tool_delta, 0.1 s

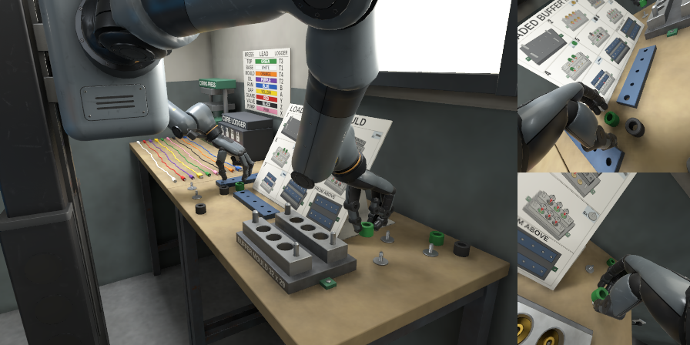R 212 329 672, 2 100 0, 92 -2 39, 20, tips 17 27 123, 25 64 125, 6 64 124, -13 41 57. L -89 361 1104, 4 100 0, -98 4 17, 49, tips 17 -14 124, 27 -80 125, 6 -80 124, -13 -40 67. Base. Camera 409, -1 30 95, 100 3 0

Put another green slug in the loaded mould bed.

R524454492500501491485t501512497i499493498m500494497r500502499 L500500500500500500501t500500500i500500500m500500500r500500500 B500500500
